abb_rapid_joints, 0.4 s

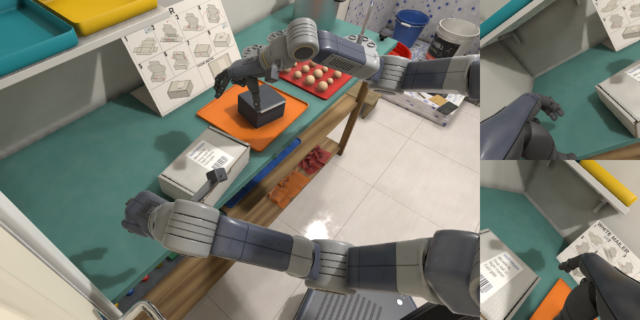R joints 22 62 -57 82 31 -75 31, 635 -82 1015, 13 4 -99, 97 18 13, 96, tips 15 -12 123, 23 101 126, 6 106 126, -10 40 66, -21 39 60. L joints -2 38 30 91 8 -87 -24, 588 292 972, 14 -14 -98, -99 0 -14, 62, tips 15 -8 125, 24 -85 126, 6 -86 126, -10 -41 66, -21 -39 60. Torso joints 604. Base. Camera 288 479 1544, 33 -56 -76, -85 -53 2
T_ROB_R: MoveAbsJ [21.9,61.9,-57.2,81.9,31.4,-75.4,31.3], vmax, fine, tool0;
T_ROB_R: g_MoveTo 96.0;
T_ROB_R: Set_thumb [15.1,-11.9,123.1];
T_ROB_R: Set_index [23.5,101.4,125.7];
T_ROB_R: Set_middle [6.5,105.8,125.7];
T_ROB_R: Set_ring [-9.9,40.2,66.3];
T_ROB_R: Set_little [-21.2,39.0,59.7];
T_ROB_L: MoveAbsJ [-2.1,38.0,30.1,91.3,8.4,-87.1,-24.3], vmax, fine, tool0;
T_ROB_L: g_MoveTo 62.1;
T_ROB_L: Set_thumb [14.9,-8.3,124.9];
T_ROB_L: Set_index [23.5,-85.2,125.6];
T_ROB_L: Set_middle [6.2,-85.6,125.5];
T_ROB_L: Set_ring [-10.0,-40.6,66.1];
T_ROB_L: Set_little [-21.2,-39.3,59.8];
Set_torso [604.4];
Set_base [0.0,0.0,0.0];

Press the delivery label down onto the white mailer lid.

T_ROB_R: MoveAbsJ [22.8,62.2,-56.8,82.2,32.5,-75.5,29.9], vmax, fine, tool0;
T_ROB_R: Set_thumb [15.2,-12.0,123.1];
T_ROB_R: Set_index [23.8,105.5,123.8];
T_ROB_R: Set_middle [6.4,106.0,125.6];
T_ROB_R: Set_ring [-9.9,40.2,66.4];
T_ROB_R: Set_little [-20.9,39.0,60.0];
T_ROB_L: MoveAbsJ [-2.1,38.0,30.0,91.4,8.3,-87.2,-24.2], vmax, fine, tool0;
T_ROB_L: g_MoveTo 62.3;
T_ROB_L: Set_thumb [15.1,-7.7,124.8];
T_ROB_L: Set_index [23.5,-85.1,125.6];
T_ROB_L: Set_middle [6.2,-84.9,125.5];
T_ROB_L: Set_ring [-10.0,-40.9,66.2];
T_ROB_L: Set_little [-20.6,-38.6,59.2];
Set_base [0.2,0.0,0.0];
